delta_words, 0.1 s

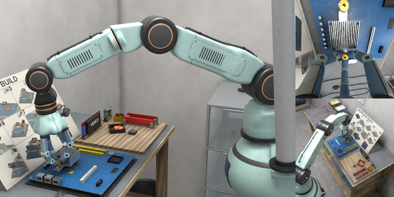R -269 536 1013, 11 99 -2, 63 -9 -77, 12, tips 0 -13 146, 13 7 146, -13 7 146. Base. Camera 605, 0 32 95, 100 0 0

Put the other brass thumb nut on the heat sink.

R right 1 down 3 near 1 tipaway 0 close 12t500508496i488493494m512493494
